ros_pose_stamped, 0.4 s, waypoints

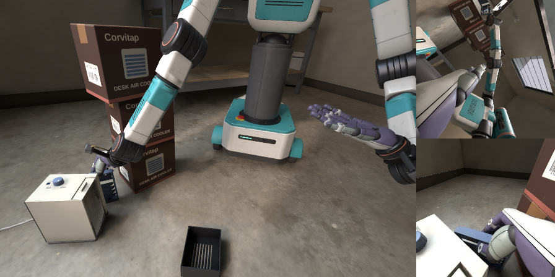R 506 -519 117, 37 -42 -83, -77 -63 -2, 14, tips 16 35 120, 21 63 123, 4 66 122, -12 65 119, -28 66 108. L 420 187 456, 4 -35 93, 33 89 32, 27, tips 56 -104 74, 27 -141 92, 5 -150 97, -17 -142 92, -40 -121 80. Camera 919 -44 575, -85 -19 -49, -24 97 5
right_pose: {position: {x: 0.5058, y: -0.5191, z: 0.1167}, orientation: {x: 0.863, y: -0.412, z: 0.269, w: 0.117}}
right_gripper: {position: 0.0138}
right_thumb: {thumb_x: 0.0159, thumb_y: 0.0354, thumb_z: 0.1205}
right_index: {index_x: 0.0212, index_y: 0.0626, index_z: 0.1226}
right_middle: {middle_x: 0.0038, middle_y: 0.0658, middle_z: 0.1225}
right_ring: {ring_x: -0.0124, ring_y: 0.0647, ring_z: 0.1194}
right_little: {little_x: -0.0277, little_y: 0.0664, little_z: 0.1078}
left_pose: {position: {x: 0.4198, y: 0.1867, z: 0.4562}, orientation: {x: 0.173, y: 0.052, z: -0.163, w: 0.970}}
left_gripper: {position: 0.0266}
left_thumb: {thumb_x: 0.0557, thumb_y: -0.1036, thumb_z: 0.0744}
left_index: {index_x: 0.0269, index_y: -0.1406, index_z: 0.0916}
left_middle: {middle_x: 0.0049, middle_y: -0.1497, middle_z: 0.0972}
left_ring: {ring_x: -0.0172, ring_y: -0.1417, ring_z: 0.0923}
left_little: {little_x: -0.0400, little_y: -0.1210, little_z: 0.0802}

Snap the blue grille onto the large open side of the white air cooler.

right_pose: {position: {x: 0.5061, y: -0.5189, z: 0.1168}, orientation: {x: 0.863, y: -0.412, z: 0.269, w: 0.117}}
right_gripper: {position: 0.0134}
right_thumb: {thumb_x: 0.0151, thumb_y: 0.0338, thumb_z: 0.1209}
right_index: {index_x: 0.0212, index_y: 0.0615, index_z: 0.1227}
right_middle: {middle_x: 0.0038, middle_y: 0.0632, middle_z: 0.1225}
right_ring: {ring_x: -0.0124, ring_y: 0.0611, ring_z: 0.1194}
right_little: {little_x: -0.0277, little_y: 0.0639, little_z: 0.1078}
left_pose: {position: {x: 0.4198, y: 0.1867, z: 0.4563}, orientation: {x: 0.173, y: 0.052, z: -0.163, w: 0.970}}
left_gripper: {position: 0.0267}
left_thumb: {thumb_x: 0.0553, thumb_y: -0.1037, thumb_z: 0.0744}
left_index: {index_x: 0.0268, index_y: -0.1406, index_z: 0.0917}
left_middle: {middle_x: 0.0047, middle_y: -0.1490, middle_z: 0.0978}
left_ring: {ring_x: -0.0171, ring_y: -0.1416, ring_z: 0.0924}
left_little: {little_x: -0.0400, little_y: -0.1205, little_z: 0.0799}
